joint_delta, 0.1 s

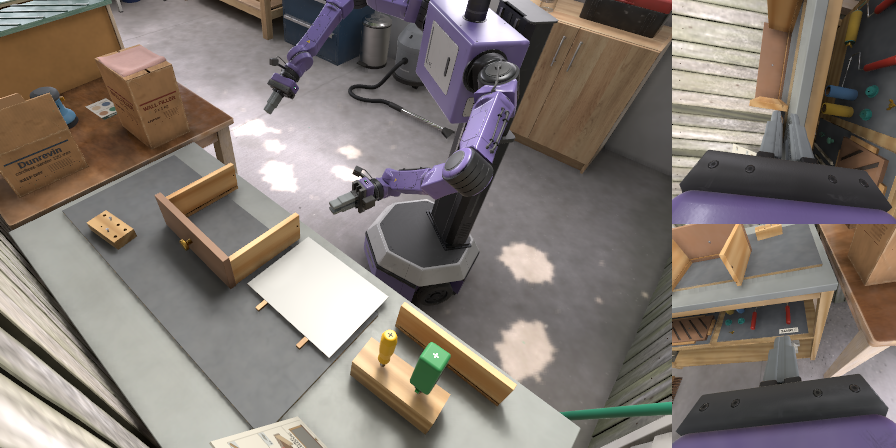R joints 99 45 55 91 84 7 10, 657 -145 857, 62 54 -57, 66 -76 0, 0. L joints 69 56 55 114 -72 113 3, 507 303 793, 95 32 -5, -5 -2 -100, 12. Torso joints 699. Base. Camera 695 1109 1624, -16 -66 -74, -98 19 4

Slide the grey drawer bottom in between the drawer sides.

R499497502499488501512500 L500502498500499499502500 B520501557
